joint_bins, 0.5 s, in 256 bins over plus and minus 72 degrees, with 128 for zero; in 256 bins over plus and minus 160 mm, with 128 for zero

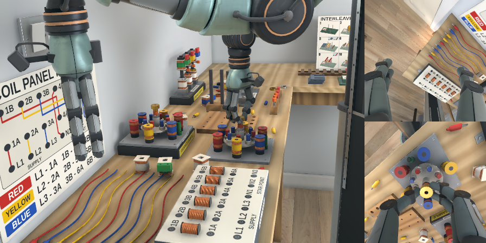R joints -55 18 128 11 -72 -11, 119 -284 904, -1 0 -100, 93 38 -1, 17, tips 0 -17 145, 12 17 146, -12 17 146. L joints 39 -14 69 -11 -109 95, 598 129 1081, 0 0 -100, 0 -100 0, 126, tips 0 75 145, 12 -74 147, -12 -74 147. Torso joints 915. Base. Camera 642 730 1288, -30 -90 -32, -94 34 -5

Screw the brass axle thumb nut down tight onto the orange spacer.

128 126 128 126 128 232 3 128 128 128 128 128 128 128 128 128 128 128 128 128 128 128 255 128 128 128 128 128 128 128 128 128 128 128 128 128
